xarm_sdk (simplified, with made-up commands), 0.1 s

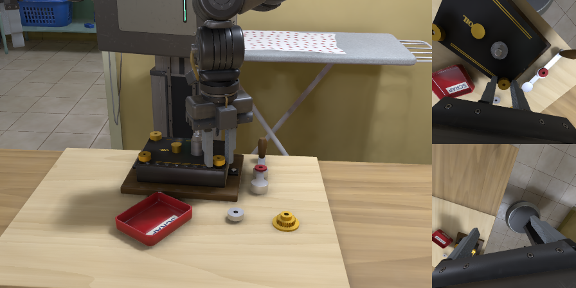R 457 -192 1138, 1 1 -100, -73 -68 -1, 110. L 550 270 961, 0 0 -100, -56 83 0, 30. Base. Camera 1326 458 1390, -87 -22 -45, -25 97 1
right.set_servo_cartesian([457.1, -192.0, 1137.6, -179.5, 0.0, -46.9])
right.set_gripper_position(850)
left.set_servo_cartesian([550.0, 270.4, 961.2, 179.7, 0.1, -145.6])
left.set_gripper_position(229)
base.move(0.0, 0.0, 0.0)

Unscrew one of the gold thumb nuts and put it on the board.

right.set_servo_cartesian([457.0, -192.3, 1137.5, -179.5, 0.0, -46.9])
left.set_servo_cartesian([549.9, 270.4, 961.5, 179.7, 0.1, -174.2])
base.move(0.1, 0.0, 0.0)
